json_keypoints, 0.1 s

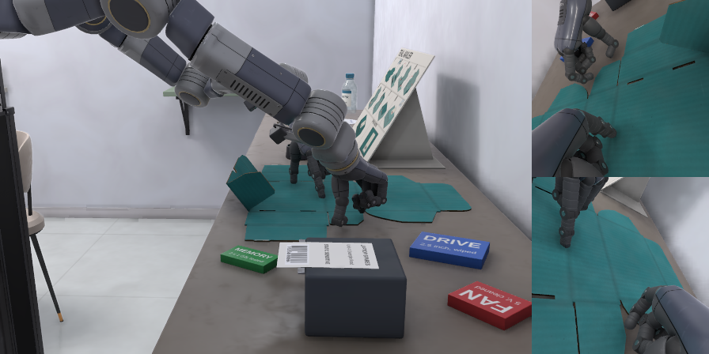R 659 -162 6, 5 7 -100, 56 83 8, 29, tips 16 16 107, 16 77 108, 6 43 74, -10 40 66, -21 39 60. L 577 32 12, 0 0 -100, -50 87 0, 72, tips 16 13 122, 15 -106 124, 6 -43 74, -10 -40 66, -22 -39 60. Base. Camera 591 -1119 342, -8 96 -26, 100 8 -1
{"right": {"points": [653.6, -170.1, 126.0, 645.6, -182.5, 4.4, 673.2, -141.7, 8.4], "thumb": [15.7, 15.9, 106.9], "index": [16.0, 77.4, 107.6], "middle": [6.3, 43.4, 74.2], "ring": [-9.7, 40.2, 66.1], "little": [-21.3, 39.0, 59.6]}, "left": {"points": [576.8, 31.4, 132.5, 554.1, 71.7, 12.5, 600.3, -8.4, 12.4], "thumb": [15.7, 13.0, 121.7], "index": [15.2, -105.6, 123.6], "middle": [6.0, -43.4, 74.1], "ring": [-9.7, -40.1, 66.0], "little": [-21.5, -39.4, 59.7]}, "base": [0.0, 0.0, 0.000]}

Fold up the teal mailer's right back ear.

{"right": {"points": [654.9, -166.0, 115.6, 646.6, -178.4, -6.0, 674.3, -137.5, -2.0], "thumb": [15.7, 15.2, 106.9], "index": [15.9, 77.5, 107.0], "middle": [6.3, 43.4, 74.3], "little": [-21.0, 39.0, 59.7]}, "left": {"points": [575.6, 30.9, 117.5, 554.5, 67.0, -1.5, 593.4, -0.4, -3.4], "thumb": [18.2, 8.2, 122.7], "index": [16.6, -90.9, 127.4], "middle": [6.0, -43.1, 74.6], "ring": [-9.8, -40.1, 65.9], "little": [-20.7, -38.7, 60.3]}, "base": [0.1, -0.1, 0.000]}
